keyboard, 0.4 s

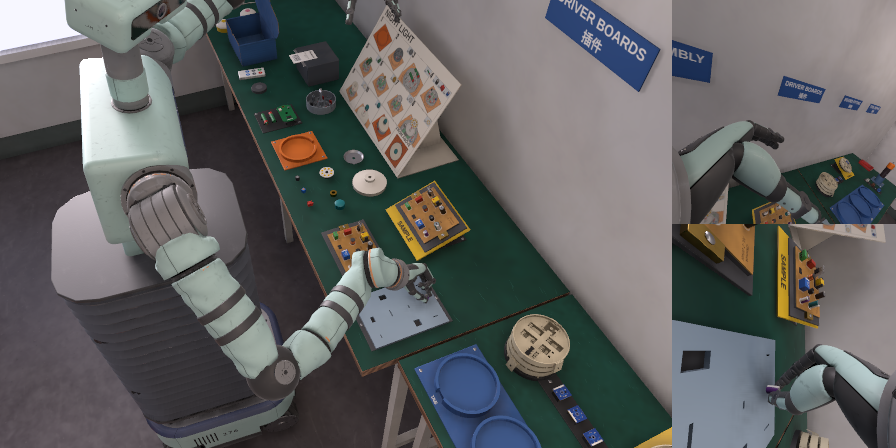R 192 1031 661, 47 83 -30, 59 -5 80, 0, tips 13 31 104, 13 48 106, 6 36 61. L 69 561 1014, 19 44 -88, -98 -1 -22, 81, tips 13 10 103, 18 -89 104, 3 -89 105. Base. Camera 1056, -1 76 65, 100 1 0

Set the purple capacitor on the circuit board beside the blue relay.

R> r14 thumb 0 -4 2 index -1 3 2 middle 0 0 -2
